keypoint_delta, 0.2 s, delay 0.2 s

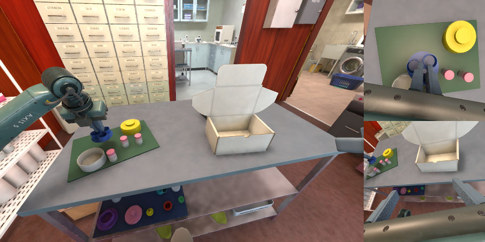R 298 147 164, -41 60 68, 90 15 41, 110. L -310 302 394, -8 93 35, 98 1 21, 7. Base. Head 0 34. Camera 408, 0 57 83, 100 0 0

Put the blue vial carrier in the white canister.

R500500500 L530501430495501497504501498 B500500500
